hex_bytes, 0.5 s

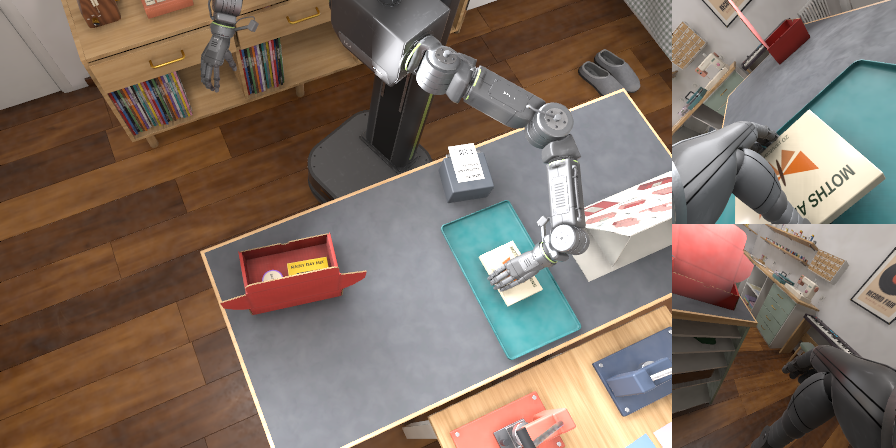R -276 1279 929, 8 97 -21, -50 -15 -85, 79, tips 12 -7 104, 18 84 106, 4 85 106, -10 86 102, -23 85 87. L 498 1400 413, 0 100 0, 91 0 41, 81, tips 15 19 99, 18 -95 101, 3 -94 102, -11 -94 100, -24 -88 86. Base. Camera 1440, 2 93 36, 100 -3 0

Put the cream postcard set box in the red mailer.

7FD7FD7FF800800800040800800800800800800800800800800800800800800800A3952C5BC7FC8005ED0007EB8047F28008008007FC7F2804800800800800800800800800800
